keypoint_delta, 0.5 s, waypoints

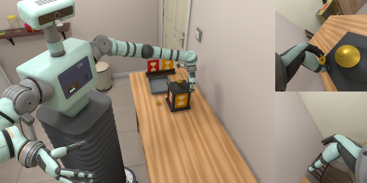R -150 426 270, 90 27 35, 36 -1 -93, 81, tips 13 -10 103, 18 89 104, 3 90 105. L 293 831 1019, 0 100 1, -9 -1 100, 34, tips 13 -16 105, 20 -63 106, 5 -63 105. Base. Camera 1008, -4 63 77, 100 6 0

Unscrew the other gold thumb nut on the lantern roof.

R501501499 L501501499501500488499500515t500493500i500506500m500505500 B500500500
